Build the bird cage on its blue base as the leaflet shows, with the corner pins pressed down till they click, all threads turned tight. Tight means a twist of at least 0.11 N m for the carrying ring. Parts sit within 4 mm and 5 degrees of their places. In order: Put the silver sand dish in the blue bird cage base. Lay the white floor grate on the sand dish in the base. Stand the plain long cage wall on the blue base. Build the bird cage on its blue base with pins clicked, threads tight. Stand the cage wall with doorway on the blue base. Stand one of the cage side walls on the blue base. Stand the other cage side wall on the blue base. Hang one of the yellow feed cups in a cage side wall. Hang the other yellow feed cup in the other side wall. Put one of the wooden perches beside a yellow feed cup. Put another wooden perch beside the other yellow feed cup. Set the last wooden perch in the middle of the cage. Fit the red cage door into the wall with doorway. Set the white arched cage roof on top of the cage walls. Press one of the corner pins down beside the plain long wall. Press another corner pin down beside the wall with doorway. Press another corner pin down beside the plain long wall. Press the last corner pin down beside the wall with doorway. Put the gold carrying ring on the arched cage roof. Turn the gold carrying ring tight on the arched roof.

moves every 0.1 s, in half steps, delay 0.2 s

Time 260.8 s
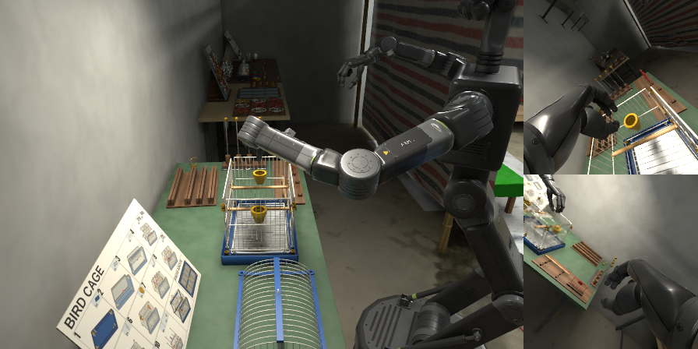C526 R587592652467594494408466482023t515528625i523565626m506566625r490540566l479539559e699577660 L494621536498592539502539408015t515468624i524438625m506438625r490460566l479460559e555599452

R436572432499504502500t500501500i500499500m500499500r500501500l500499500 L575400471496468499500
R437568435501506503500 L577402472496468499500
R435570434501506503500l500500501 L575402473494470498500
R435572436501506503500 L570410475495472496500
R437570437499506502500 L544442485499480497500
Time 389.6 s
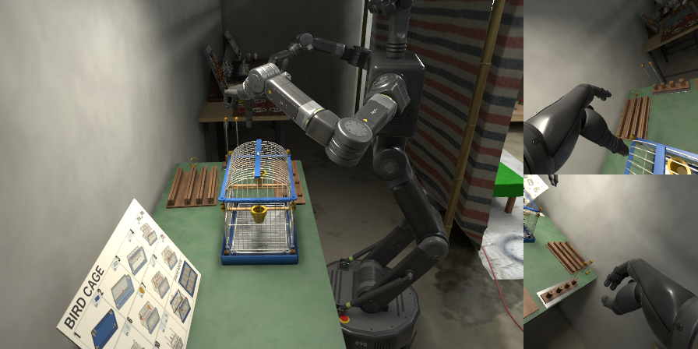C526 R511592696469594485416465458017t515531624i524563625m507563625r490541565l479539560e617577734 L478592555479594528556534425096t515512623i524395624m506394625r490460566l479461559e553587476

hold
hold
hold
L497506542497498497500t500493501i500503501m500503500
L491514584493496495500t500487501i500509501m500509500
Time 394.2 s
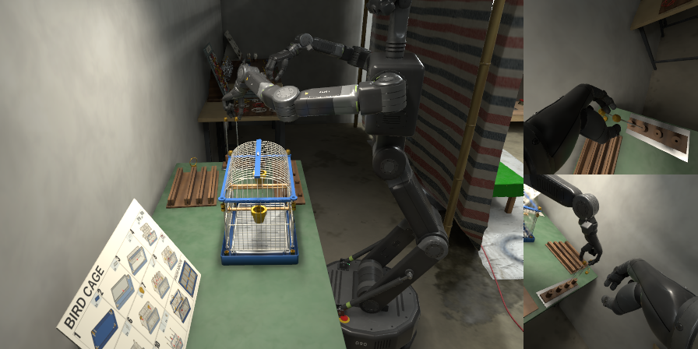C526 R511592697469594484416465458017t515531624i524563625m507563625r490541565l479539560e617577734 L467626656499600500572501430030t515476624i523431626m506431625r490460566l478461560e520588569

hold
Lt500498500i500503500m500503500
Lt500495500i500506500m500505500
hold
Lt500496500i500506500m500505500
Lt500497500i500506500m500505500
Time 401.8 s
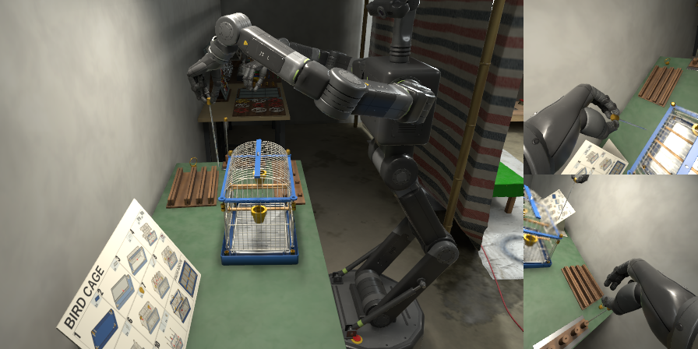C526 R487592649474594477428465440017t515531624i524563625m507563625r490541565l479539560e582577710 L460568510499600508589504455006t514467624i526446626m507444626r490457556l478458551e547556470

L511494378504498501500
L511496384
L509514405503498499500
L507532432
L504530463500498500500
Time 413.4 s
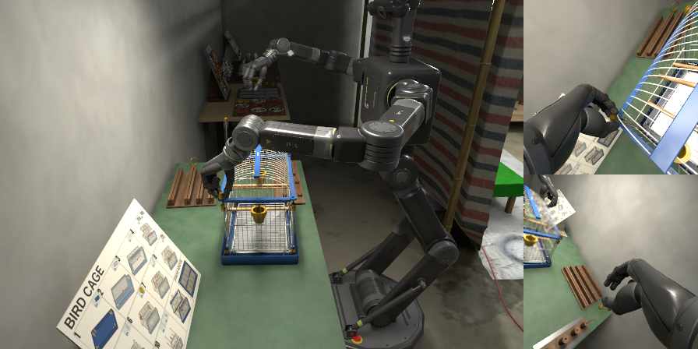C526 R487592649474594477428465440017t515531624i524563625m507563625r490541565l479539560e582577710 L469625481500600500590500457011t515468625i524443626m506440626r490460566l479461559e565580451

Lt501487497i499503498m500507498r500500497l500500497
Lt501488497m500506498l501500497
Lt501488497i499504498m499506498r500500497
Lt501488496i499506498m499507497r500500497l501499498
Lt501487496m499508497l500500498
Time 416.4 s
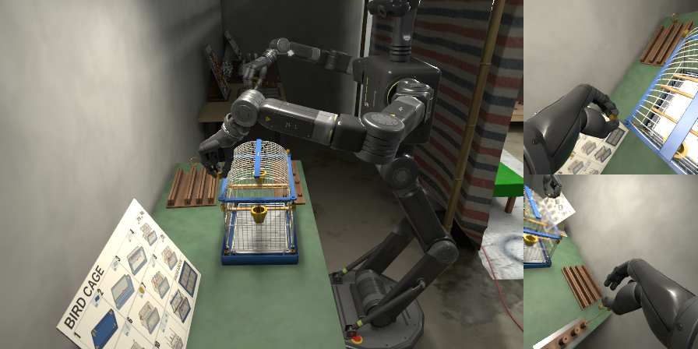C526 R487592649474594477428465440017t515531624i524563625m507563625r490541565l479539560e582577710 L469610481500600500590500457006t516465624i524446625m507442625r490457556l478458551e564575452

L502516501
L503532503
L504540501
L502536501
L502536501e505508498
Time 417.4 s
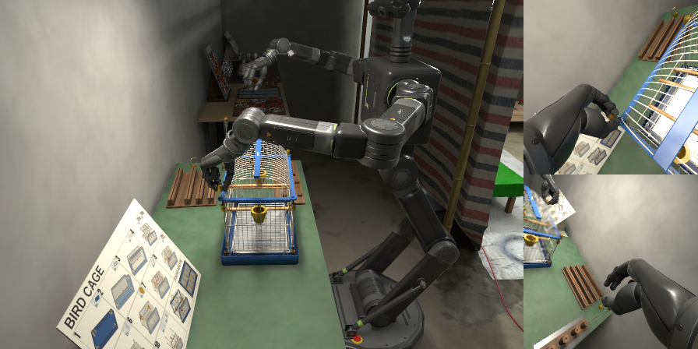C526 R488592649473594477428465440017t515531624i524563625m507563625r490541565l479539560e582578710 L469622482499600500590501457006t516465624i523447625m507441625r490457556l478458551e565579451

Lt501492497i499502499m499504499
Lt500494498m499503500
Lt500492497
Lm500503499
Lt500495498i500503499
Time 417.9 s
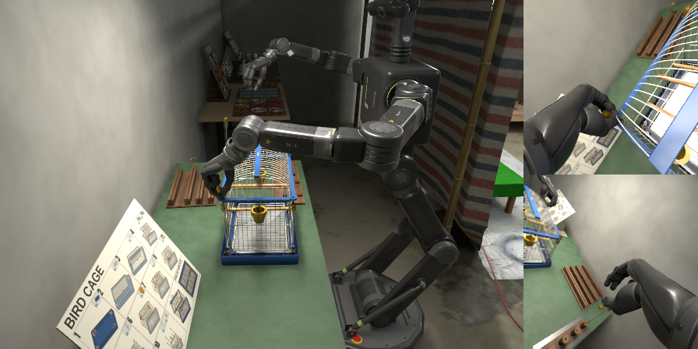C526 R487592649474594477428465440017t515531624i524563625m507563625r490541565l479539560e582578710 L469626482500600500590500457000t516458622i522448624m506446624r490457556l478458551e565580451

Lt500497499i500501499m500502499
Lt500501500i499500500m499500500
Li500499500m500499500
Lt500502500i500498500m500498500
Lt500502500i500497500m500497500
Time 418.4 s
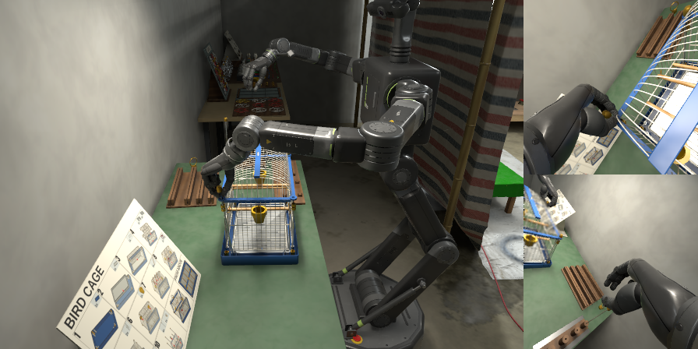C526 R487592649474594477428465440017t515531624i524563625m507563625r490541565l479539560e582578710 L469626482500600500590500457000t516459622i522447624m505446624r490457556l478458551e565580451

Lt500503500i500497500m500497500
Lt500509501i500490501m500491501r500500503l500502502
Lt499510502i501490501m501492501r500501504l501503503
Lt499509502m501493501r500502507l500502505
hold
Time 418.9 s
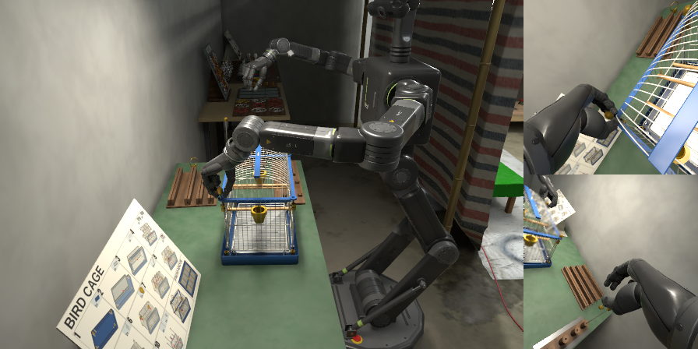C526 R487592649474594477428465440017t515531624i524563625m507563625r490541565l479539560e582578710 L469626482500600500590500457015t516467623i523438625m506437625r490458558l478460553e565580451

Lt500502500r500500503l500500502
Lt500501500i500499500r500500502l501500502
Lr500500502
hold
Lr500500502l500500502
Lr500501501
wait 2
L503488499
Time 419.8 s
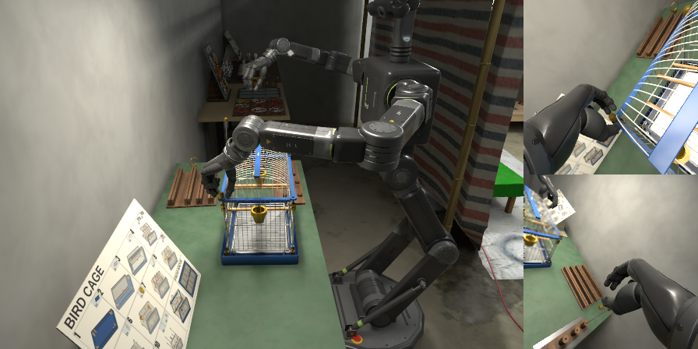C526 R487592649474594477428465440017t515531624i524563625m507563625r490541565l479539560e582578710 L469626482500600500590500457024t515473625i523434625m506434625r490460566l479461559e565580451

L501480496
L501482496
hold
hold
hold
hold
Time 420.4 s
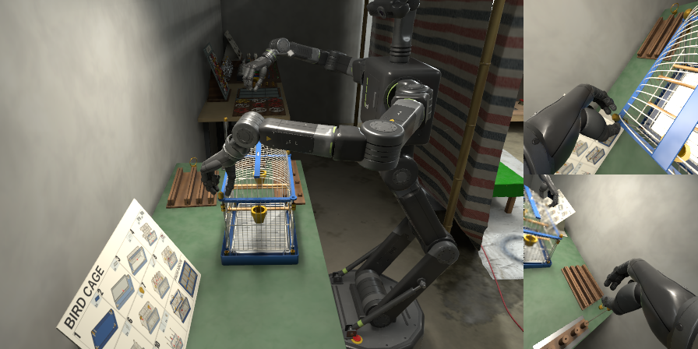C526 R487592649474594477428465440017t515531624i524563625m507563625r490541565l479539560e582578710 L469623481500600500590500457024t515473625i523434625m506434625r490460566l479461559e565579451

hold
hold
L502506501
L502512501
L502510501
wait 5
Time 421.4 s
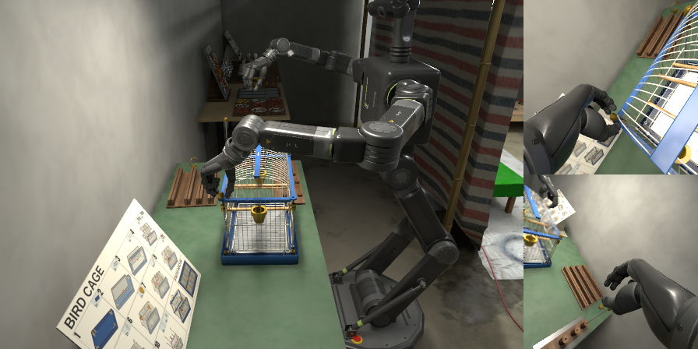C526 R487592649474594477428465440017t515531624i524563625m507563625r490541565l479539560e582578710 L469625481500600500590500457024t515473625i523434625m506434625r490460566l479461559e565580451

L503498499
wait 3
Lt500496500i500502500m500503500
Lt500494500i500504500m500505500
Lm500506500
Lt500495500i500504500m500506500
Lt500495500i500504500m500506500
Lt500495500i500504500m500506500
Lt500500499i500505500m500501499
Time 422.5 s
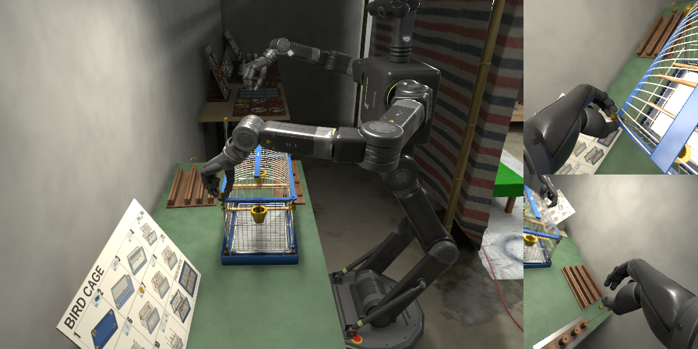C526 R487592649474594477428465440017t515531624i524563625m507563625r490541565l479539560e582578710 L469625481500600500590500457011t515466625i523439625m507441626r490460566l479461559e565580451

Lt500495498i500501499m500503498
Lt501488496i499503499m499506497r500499498l500500499
Lt501481494i499505498m499509496r500500497l501500497
Lt501486496i499505498m499507497r500500497
Lr500500497l501499497
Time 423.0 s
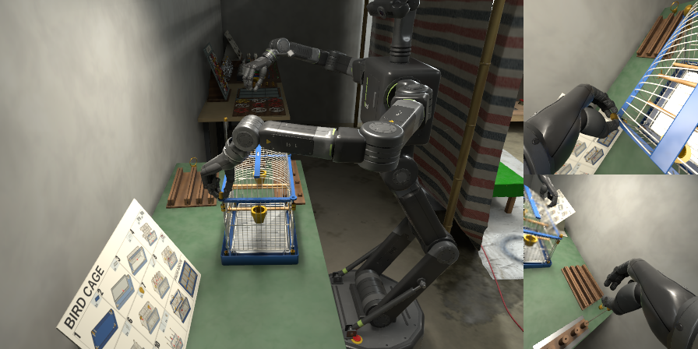C526 R487592649474594477428465440017t515531624i524563625m507563625r490541565l479539560e582578710 L469625481500600500590500457009t516465624i523440625m506442626r490460565l479461559e565580451

Li499506498r500500497l501500498
Lr500500497l500500498
Lt500488496r500500497l500500498
hold
L502488501r500499497l500499498
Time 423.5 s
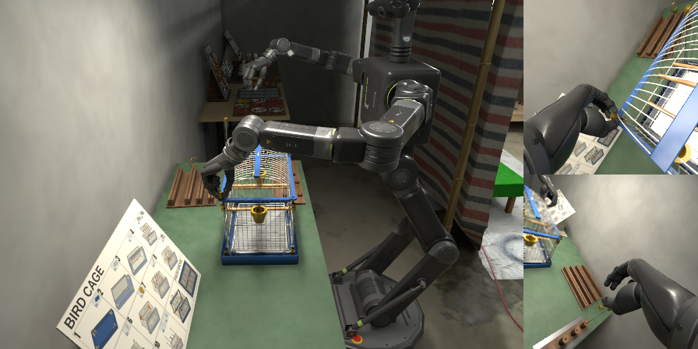C526 R487592649474594477428465440017t515531624i524563625m507563625r490541565l479539560e582578710 L469625481500600500590500457008t516464624i524440625m506443625r490460560l479461554e565580451

L502472501
L502456501
L502448501r499499499l500499499
L504440501
L504428501
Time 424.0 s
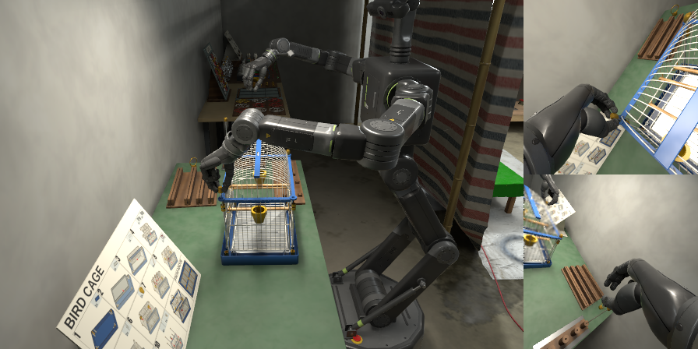C526 R487592649474594477428465440017t515531624i524563625m507563625r490541565l479539560e582578710 L469619481500600500590500457007t515464624i524440625m506443625r490459557l479459552e565578451

L503422499r500499499l500499499
L503418499e491468507
L504418500e488466508
L504418501e487464510
Le491484507
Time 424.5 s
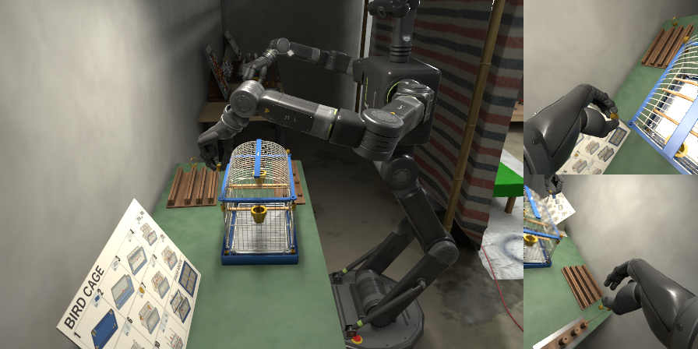C526 R487592649474594477428465440017t515531624i524563625m507563625r490541565l479539560e582577710 L469600481500600500590500457007t515464624i524440625m506443625r490458556l478458551e563571452

L502502501
L503558499
L503590499
L503582499
L504544500
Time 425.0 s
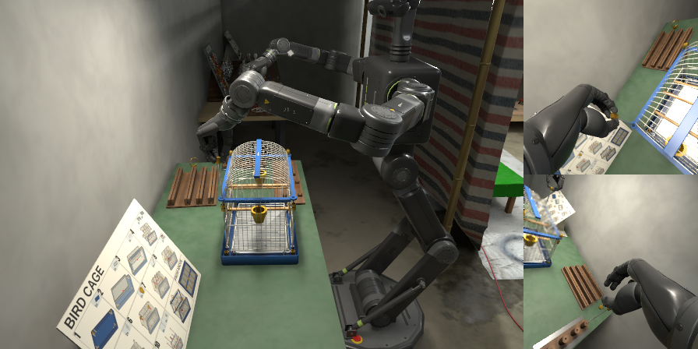C526 R487592649474594477428465440017t515531624i524563625m507563625r490541565l479539560e582577710 L469604481500600500590500457007t515464624i524440625m506443625r490458556l478458551e563573452

L504510500t500487496i499507498r500499500
Lt499488496m500506498
hold
Lt500488496
hold
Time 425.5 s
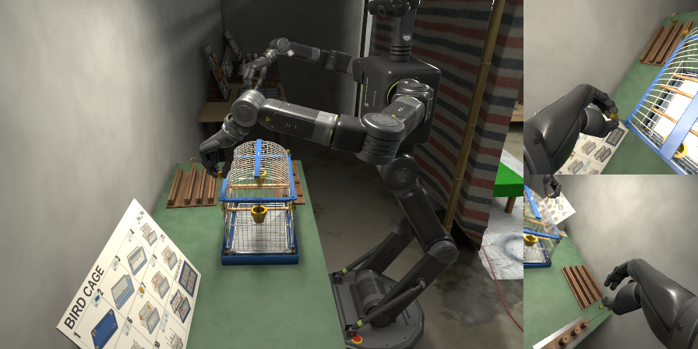C526 R487592649474594477428465440017t515531624i524563625m507563625r490541565l479539560e582577710 L469610481500600500590500457007t515464624i524441625m506443626r490457556l478458551e564576451

hold
L501514498
L501532496e503504497
L501542496
L503536499
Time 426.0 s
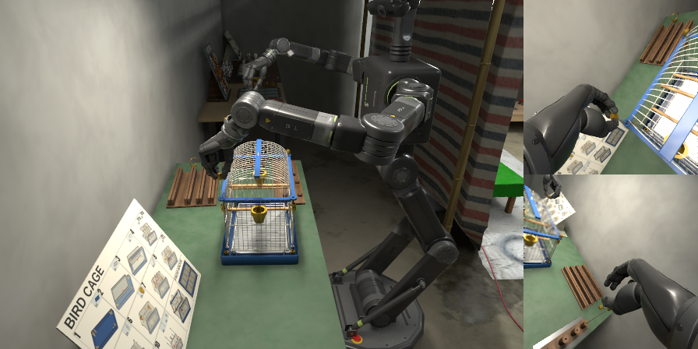C526 R487592649474594478428465440017t515531624i524563625m507563625r490541565l479539560e582577710 L469613481500600500590500457007t515464624i524441625m506443626r490457556l478458551e564576451

L504534501
L502534501
L502536501
L502532501
L504520501
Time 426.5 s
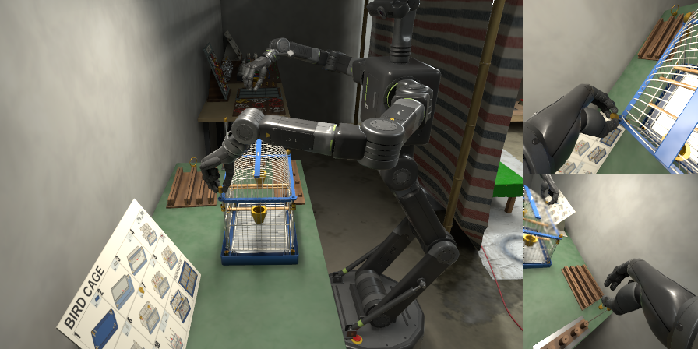C526 R487592649474594477428465440017t515531624i524563625m507563625r490541565l479539560e582578710 L469623481500600500590500457007t515464624i524441625m506443626r490457556l478458551e565579451

hold
hold
Lt501488496
hold
hold
Lt501494499i499503499m500503499
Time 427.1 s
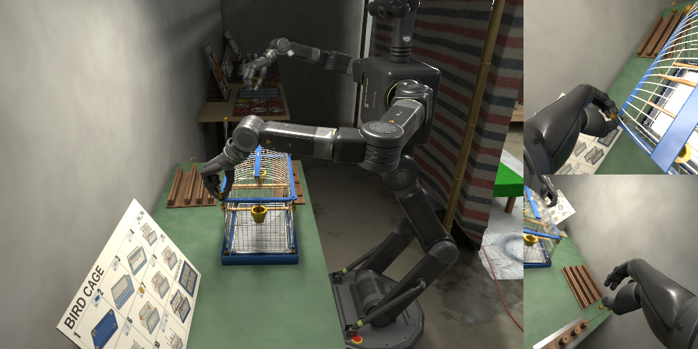C526 R487592649474594477428465440017t515531624i524563625m507563625r490541565l479539560e582578710 L469625481500600500590500457008t515464624i524441625m506443626r490457556l478458551e565580451

Lt499500500i500501500m500501500
Lt500501500i500499500m500499500
Lt500501500i500498500m500498500
Lt500502500i500497500m500497500
Lt500502500i500497500m500497500
Lt500503500i500497500m500496500
Li500499500m500496500r500501502l500501501
Lr500503503l500502504
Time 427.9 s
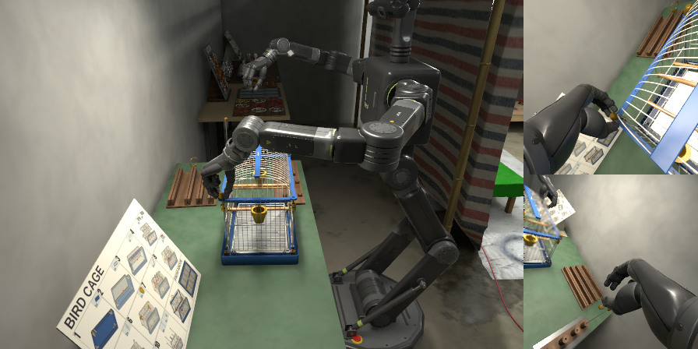C526 R487592649474594478428465440017t515531624i524563625m507563625r490541565l479539560e582578710 L469626481500600500590500457015t514468625i524437625m506439626r490457556l478458551e565580451

Lm500499499r500502506l501503504
L503492499r500500504l501501505
L503482499r500500503
L503472499r500500502l500500503
L502468501r500500502
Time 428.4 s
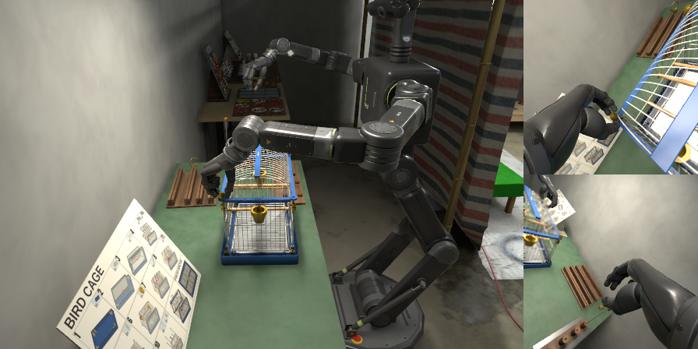C526 R487592649474594477428465440017t515531624i524563625m507563625r490541565l479539560e582578710 L469625481500600500590500457018t514469625i524437625m506436625r490459562l479460556e565580451

L502474501r500500502l500500502
Lr500500502
Lr500500502
hold
Lt501494500i500505500m500505500r500501501l501501501
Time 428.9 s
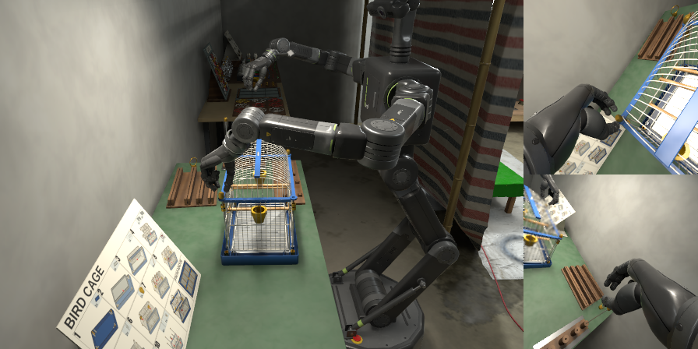C526 R487592649474594477428465440017t515531624i524563625m507563625r490541565l479539560e582578710 L469620481500600500590500457018t514469625i524437625m506436625r490459565l478460559e565579451

hold
Lt500494500i500505500
Lt500494500i500506500m500505500
Lt500495500i500505500m500505500
Lt500494500i500506500m500505500
L502500501i499505500m500505500
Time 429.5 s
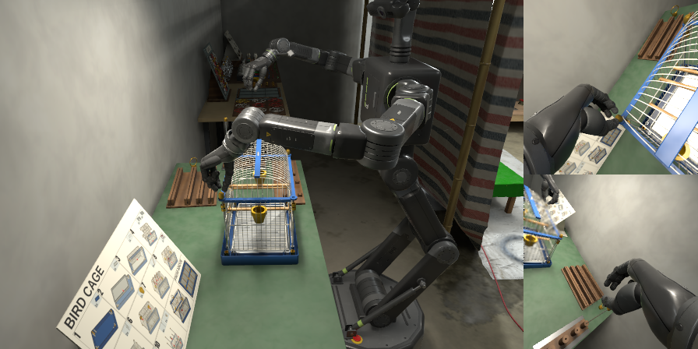C526 R487592649474594477428465440017t515531624i524563625m507563625r490541565l479539560e582578710 L469620481500600500590500457003t515462625i524444626m506443625r490460566l479461560e565579451

L502506501t500498499i499501499m501500500
L502512501t500493497i499504498m500503498r500500499l500499499
L503516499t501487495i499506497m500505497r500500497l500500498
L503516499l501500497
L503518499t501491498i499505499m500504499r500500497l501500497
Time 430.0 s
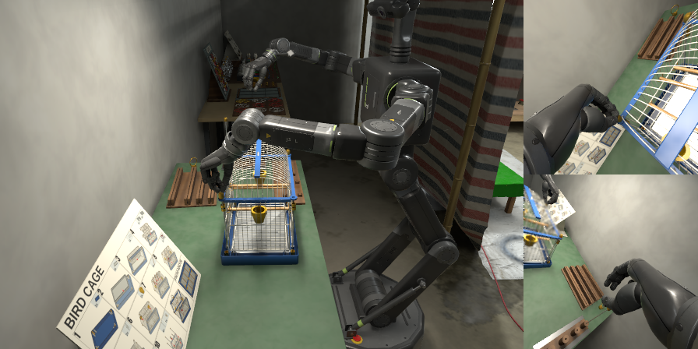C526 R487592649474594477428465440017t515531624i524563625m507563625r490541565l479539560e582578710 L469622481500600500590500457000t515457624i524448625m506447625r490460566l479461559e565579451

L503520499t502486495i498507498m499506498r500500497
Lt502484494i497508497m499507497r500500497l500500497
L503516499t502484493r500500497
L503506499r500500497l500500498
L501496498t501490496i498506498m500505498r500499498l500499498
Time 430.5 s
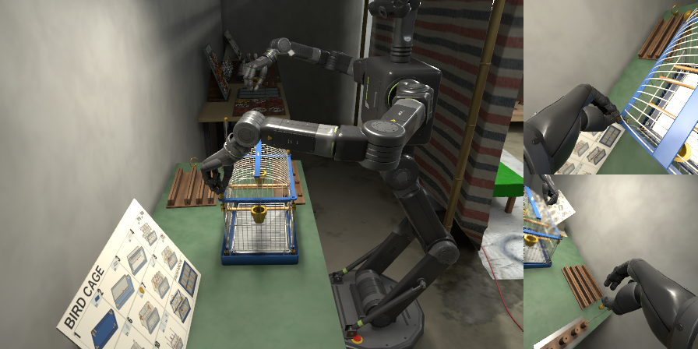C526 R488592649473594477428465440017t515531624i524563625m507563625r490541565l479539560e582578710 L469622481499600500590501457000t515455624i524449626m506448625r490460561l479461555e565580451

L500486500t501495498i499504498m500503499l500499499
L502482501t501497499i499503499m500501499r499499500l500499500
Lt501504500i500496500m500496500r500500502l500500503
Lt500512500i501489500m500490500r500500506l500501503
L503496499t500515500i501486501m500489500r500500504
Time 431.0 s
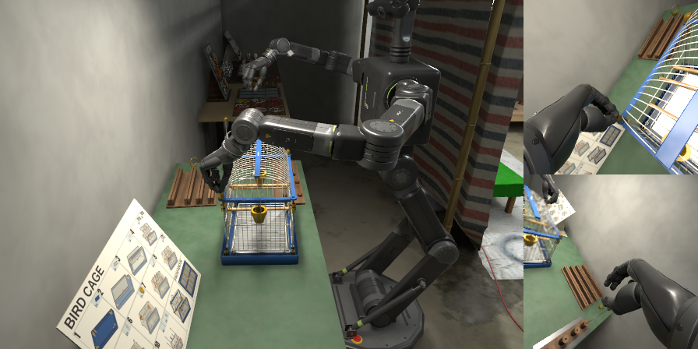C526 R487592649474594478428465440017t515531624i524563625m507563625r490541565l479539560e582578710 L469620481500600500590500457000t515456624i524448626m506447625r490460559l479460553e565579451

Li500491500m500492501l500500502
Lr500500502l500500502
hold
Lr500500502l500500502
L502504501r500500502
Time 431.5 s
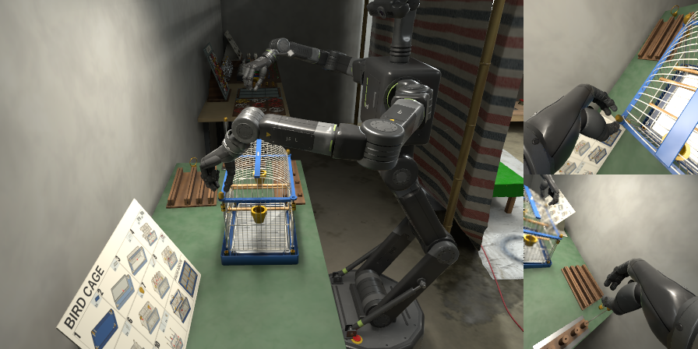C526 R487592649474594477428465440017t515531624i524563625m507563625r490541565l479539560e582578710 L469620481500600500590500457020t515471624i524436626m506436626r490460564l478461558e565579451

L502512501
L502520501l501500501
L503524499
L504520500e505500498
hold
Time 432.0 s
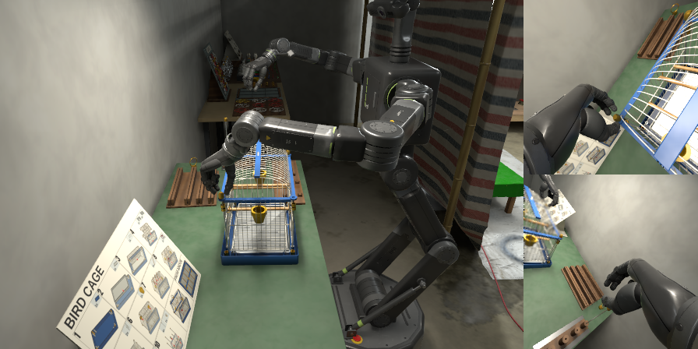C526 R487592649474594477428465440017t515531624i524563625m507563625r490541565l479539560e582578710 L469624481500600500590500457020t515471624i524436626m506436626r490460566l479461559e565580451

L502500501
hold
Lt500498501i500503500m500503500
Lt500496501i500505500m500506500
Lt500495500i500505500
Lt500494500i500506500m500506500
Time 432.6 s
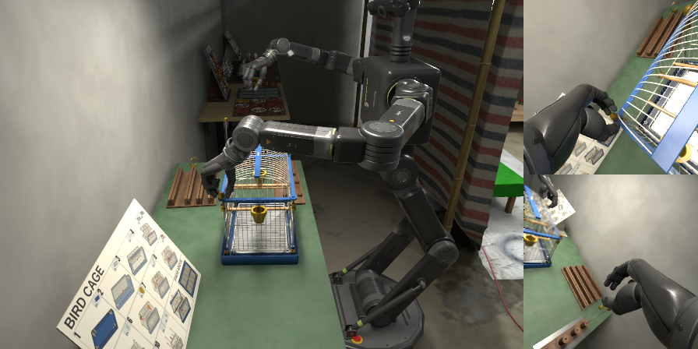C526 R487592649474594477428465440017t515531624i524563625m507563625r490541565l479539560e582577710 L469625481500600500590500457019t515471624i524436626m506436626r490460566l479461560e565580451

Lt500494500i500506500m500506500
Lt500498499i500502499m500502499
Lt501491497i499503498m500503497r500500498l500500499
Lt502485494i498506497m500506496r500500497l500500497
Lt502481493i498508497m500508496
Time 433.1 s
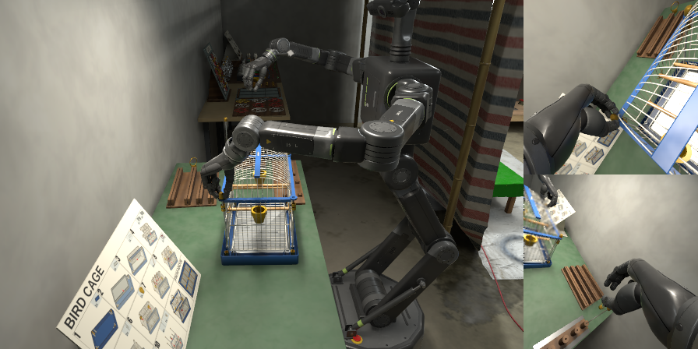C526 R487592649474594477428465440017t515531624i524563625m507563625r490541565l479539560e582577710 L469625481500600500590500457010t515467625i524442626m506443626r490460566l479461560e565580451

L502494501t502483494r500500497l501500497
L502490501i498509497m499509496r500500497l501499498
Ll501499498
Lr500500497l500500498
L503496499
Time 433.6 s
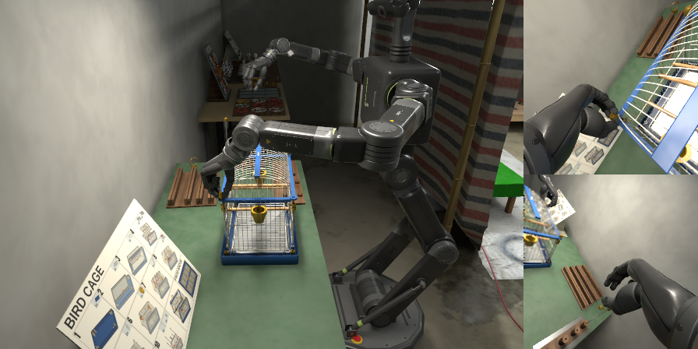C526 R487592649474594478428465440017t515531624i524563625m507563625r490541565l479539560e582577710 L469625481500600500590500457007t515465624i524442625m506442625r491460562l479460556e565580451

Lr499500497l500500498
hold
hold
L502478501r500499498l500499498
L504456501
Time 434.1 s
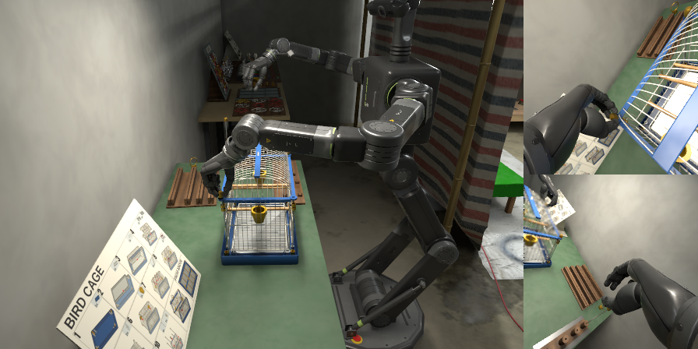C526 R487592649474594477428465440017t515531624i524563625m507563625r490541565l479539560e582577710 L469624481500600500590500457007t515465624i523442625m506443625r490460558l479460553e565580451

L502436501
L504428500
L504418501t501484495m500508497r500498499l500499500
L504412501
L504408501
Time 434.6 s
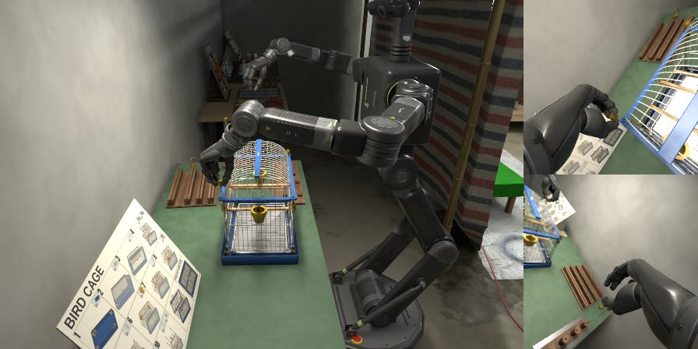C526 R487592649474594477428465440017t515531624i524563625m507563625r490541565l479539560e582577710 L469612481500600500590500457007t515465624i523442625m506443625r490459557l478459551e564575451

L502414501e489464511
L504454501
L504508500
L503562499t500483494
L503592499
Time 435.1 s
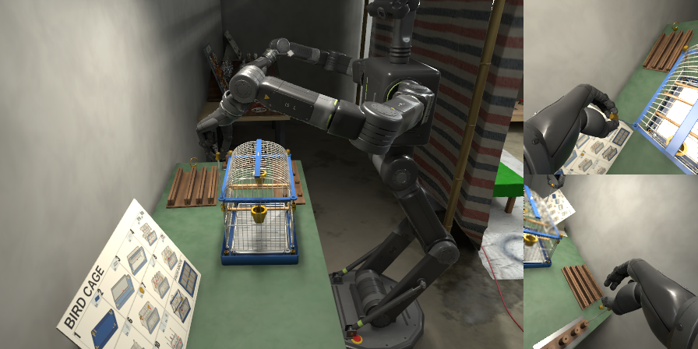C526 R487592649474594477428465440017t515531624i524563625m507563625r490541565l479539560e582578710 L469596481500600500590500457007t515465624i523442625m506443625r490457556l478458551e562570453

L503572499
hold
R504498501
L504496501
hold
